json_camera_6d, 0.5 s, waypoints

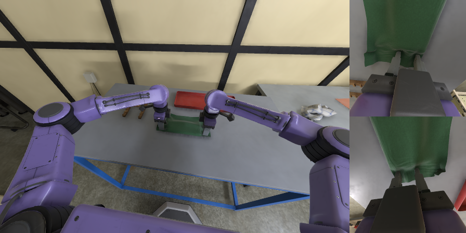R 164 71 626, 0 67 74, 15 -73 66, 37. L -68 44 650, 0 67 74, -16 73 -66, 38. Base. Head 8 48. Camera 527, 0 -67 -74
{"right": {"position": [0.164, 0.071, 0.626], "rotation": [-0.988, -0.114, 0.102, 0.153, -0.733, 0.663], "gripper": 0.037}, "left": {"position": [-0.068, 0.044, 0.650], "rotation": [0.988, 0.116, -0.104, -0.156, 0.734, -0.661], "gripper": 0.038}, "base": [0.000, 0.000, 0.000], "head": [0.138, 0.837]}

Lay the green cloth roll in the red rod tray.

{"right": {"position": [0.165, 0.073, 0.627], "rotation": [-0.988, -0.114, 0.103, 0.154, -0.733, 0.663], "gripper": 0.040}, "left": {"position": [-0.068, 0.046, 0.653], "rotation": [0.988, 0.116, -0.102, -0.154, 0.732, -0.663], "gripper": 0.038}, "base": [0.000, 0.000, 0.000], "head": [0.138, 0.836]}
